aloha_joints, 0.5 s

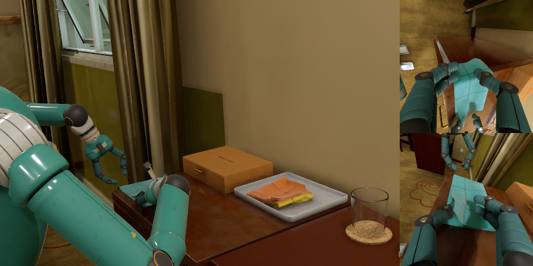R joints 47 37 -38 109 83 -41 26, 439 67 35, 12 93 -34, 93 1 36, 27, tips 0 -22 146, 12 21 147, -12 22 146. L joints 35 79 -23 139 55 -75 -116, 417 269 30, 42 -10 -90, 91 2 42, 27, tips 0 22 146, 12 -21 147, -12 -21 147. Torso joints 421. Base. Camera -33 -1063 520, 48 84 -26, 86 -51 -7
[0.605, 1.378, -0.396, 2.423, 0.955, -1.306, -2.021, 0.21, 0.000, 0.022, 0.146, 0.012, -0.021, 0.147, -0.012, -0.021, 0.147, 0.819, 0.640, -0.667, 1.899, 1.452, -0.722, 0.456, 0.21, 0.000, -0.022, 0.146, 0.012, 0.021, 0.147, -0.012, 0.022, 0.146, 0.421, 0.000, 0.000, 0.000]

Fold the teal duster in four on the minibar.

[0.512, 1.238, -0.247, 2.432, 0.927, -1.440, -2.110, 0.21, 0.000, 0.022, 0.146, 0.012, -0.021, 0.147, -0.012, -0.022, 0.147, 0.807, 0.650, -0.665, 1.922, 1.442, -0.720, 0.471, 0.21, 0.000, -0.022, 0.146, 0.012, 0.022, 0.147, -0.012, 0.021, 0.146, 0.421, 0.000, 0.000, 0.000]
